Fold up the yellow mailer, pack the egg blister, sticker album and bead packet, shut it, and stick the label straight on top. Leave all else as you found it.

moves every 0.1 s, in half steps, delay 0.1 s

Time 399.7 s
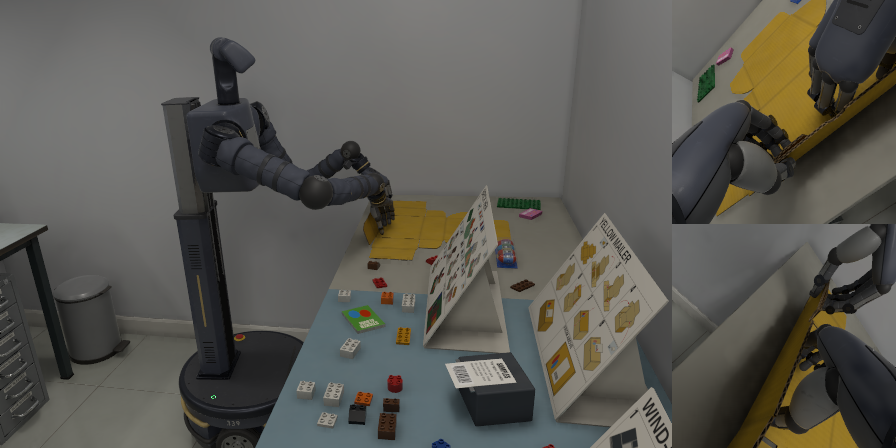C521 R533678698517599500511498599056t513513623i518584625m504585625r488586621l472588609e483615608 L533667731501600500405501532005t514460622i520439624m504441623r488440622l472438609e452660775

L504504495t500501501i500499500m500497501r500499500l500498500
L506504499t500503500i500498500m500496501r500497500l500497500
R495536491i503501500 L508504502t501500500i500501500m500499501r500499500l500499500
R504510491t502495501i503501500r500501500l501501500 L509502506t501500499i500499500m500499500r500499500l500499500
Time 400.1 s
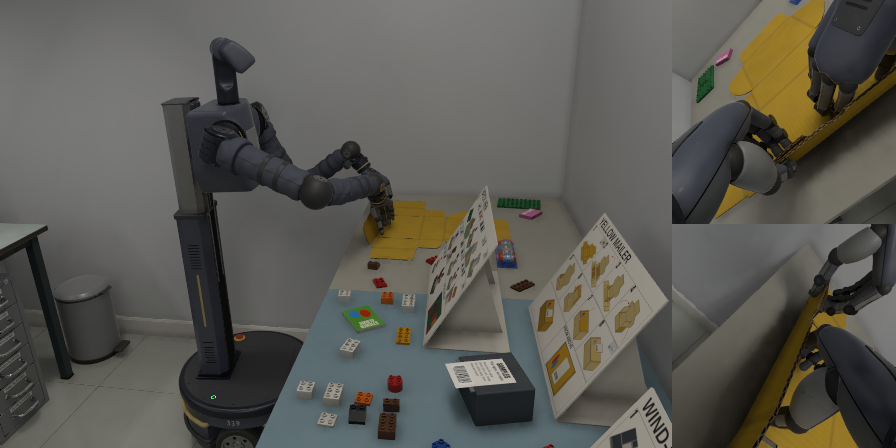C521 R533678698517599500510498599056t513514623i518584625m504585625r488586621l472588609e483615609 L533667731501600500406501533010t514463623i520437624m504438624r488438622l472436609e452660775

R511476488498500504500t502493501i503502500m500501500 L510500508t500502500i500497500m500496500r500496500l500496500
R519442486500510504500t501493500i502501500m500502500r500502500l500502500e506466487 L507490507t500512501i500488501m500491501r500489500l500489500
R519418486504522507500t500497500i501500500m500501500r500501500l500501500e507452481 L501476506t500511501i501492501m500495501r500493500l500494500
R514424484504532510500 L499446506500502500500t500515501i501488500m500493501r500492500l500493500
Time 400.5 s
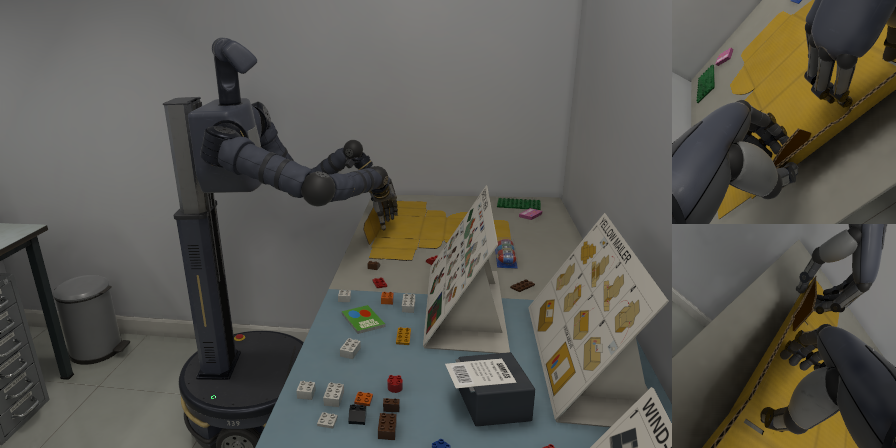C521 R536670696514599499516499599064t515508624i521587625m504587625r488587621l472590609e484612607 L535665732500600500406500533024t515470623i520430625m504433624r488432622l472429609e453659776

R512436481502536511500r500499500 L500424504499506498500t500507501i501492500r500497500
R512444481503536512500 L503432508498514497500t500507501i501491500m500493501r500494500l500494500
R510446482505536511500t500501500i500499500r500498500l500498500 L504458514497522495500i500498500m500494500r500495500l500495500
R505450481504538510500m500499500r500499500l499500500 L504478518496526493500t500505500m500494500r500494500l500494500
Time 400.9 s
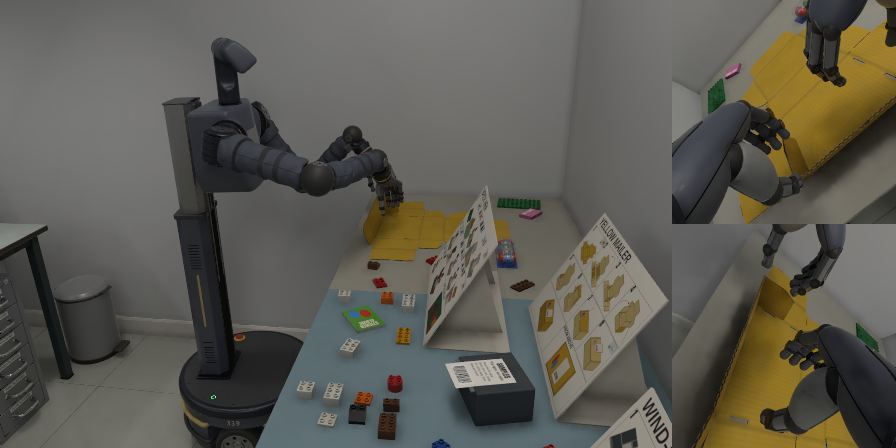C521 R538656692505600499541499591065t515507624i521586625m504587625r488587621l472590609e485603603 L535652734502600499408502540044t515481624i521419625m504426625r488425622l472423609e460655777

R493458481503538508500m499500500r500498500l500498500 L502486518495528491500m500495500
R476476477501538506500t501509500i500495500m500498500 L502492518496528493500t500506500i500498500m500495500r500495500l500495500
R461494475501538502500t500503500i500497500m500497500r500497500l501497500 L503492517496526493500t500504500i500498500
R453502473500538500500t500509500i500495500r500498500l500498500 L504490514496528493500t501506500i500495500m500495500r500494500l501495500
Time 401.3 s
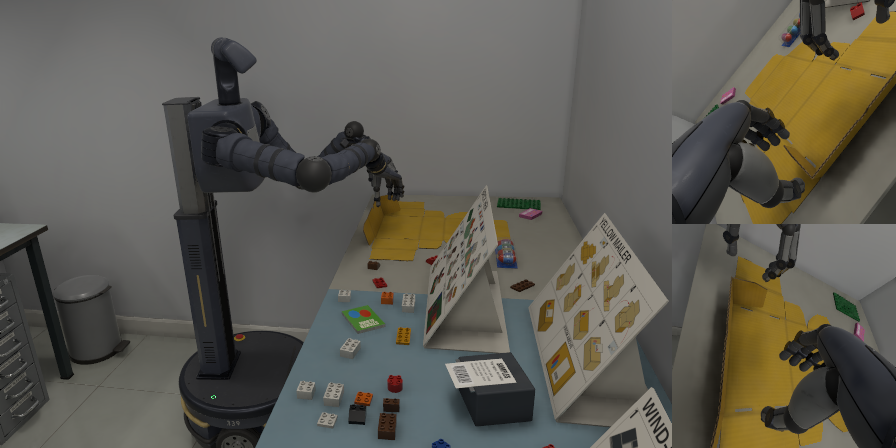C521 R535649687500600500565500576058t515511624i521583625m504586625r488585621l472587609e483599598 L536649737507600495419508558052t514487624i521419625m504420625r488419622l472416609e460653782

R448506473500538500500t500515498i500491499m500494499r500498500l500497500 L506492510496532493500t501503500i500497500m500497500r500497500l501497500
R446506474501540502500t500502500i500498500m500499500e481500474 L512496500498536497500t500504500i500497500m500496500r500497500l500497500
R448508476499540503500t500496500m500498500r500498500l500498500e486504481 L514500489503536501500t500502500m500498500l500499500
R449506475498538501500r500498500e487512487 L517504478506536501500
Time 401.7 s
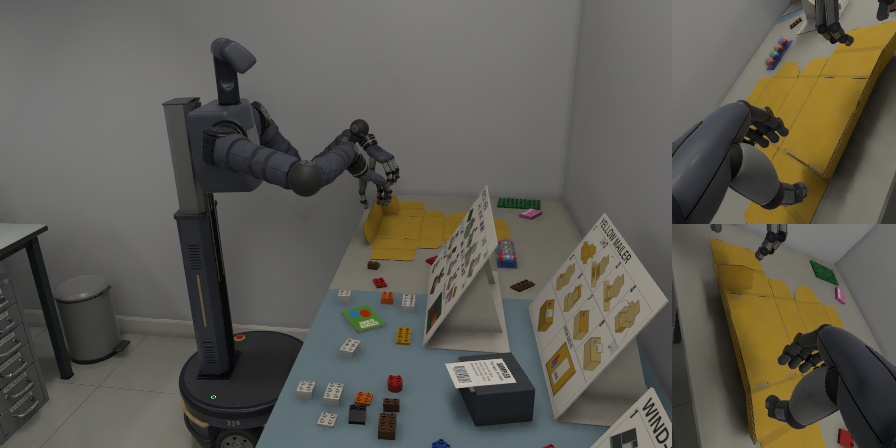C521 R524650681501600500584499554045t515520624i521578625m504581625r488583621l473584609e478599591 L538648738508599491436512576061t515491624i521415625m504415625r488415622l472412609e461651786

R448508473498538501500t500497500i500500501m500497500r500497500l500498500e488512489 L518504472507538503500
R446506474500540500500i500499500 L518504472507538503500
R446506474500538500500t500502500i500498500m500497500r500497500l500498500 L516504473507538503500
R452506476499536503500t500508500i500496500m500499500 L516506473505538504500
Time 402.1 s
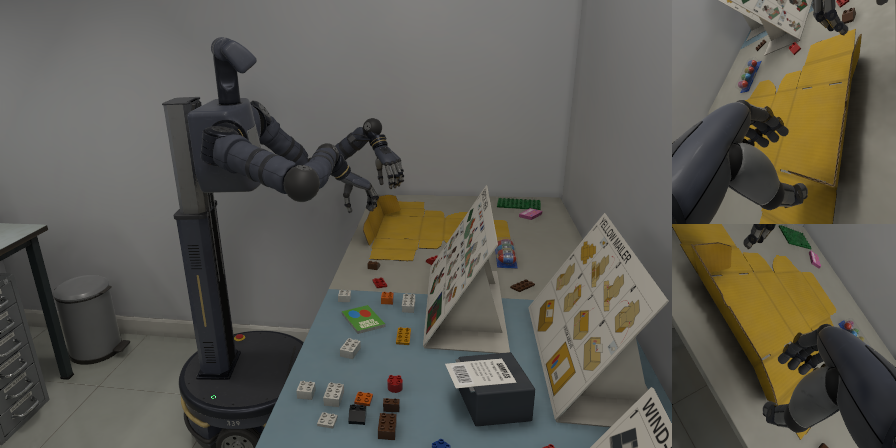C521 R512651676501600500596499528049t515515624i521579625m504579625r488580621l473581609e475602589 L541648733504600494459507591062t515492624i521415625m504415625r488414622l472412609e470645784

R459506479499532503500t500501500i500499500r500499500 L518504472504538502500
R474504488498518501500 L518504472506538501500
L515506472506536501500
L506520472506536499500
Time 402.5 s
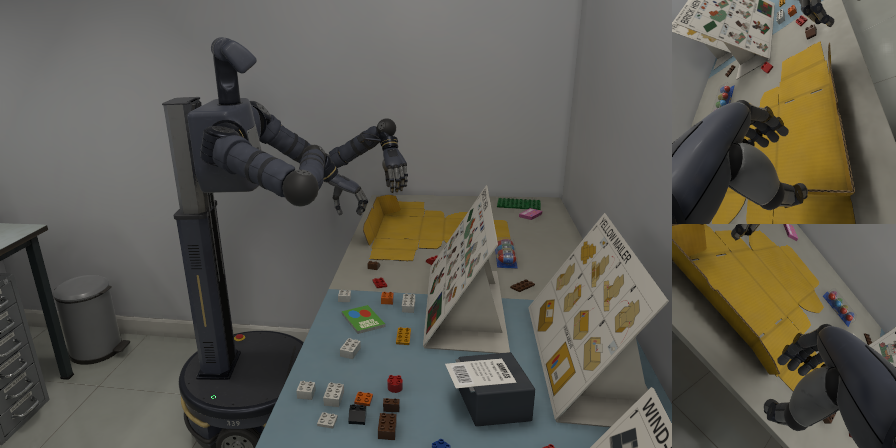C521 R505652672501600500600499510046t515517624i521577625m504578625r488578622l472581609e474605588 L545649727501600498487502599062t515492624i521415625m504415625r488414622l472412609e479639779

L494538471504534495500
R500500500500500500500 L483558476502528492500
L476574480498520489500
L477584489497512488500
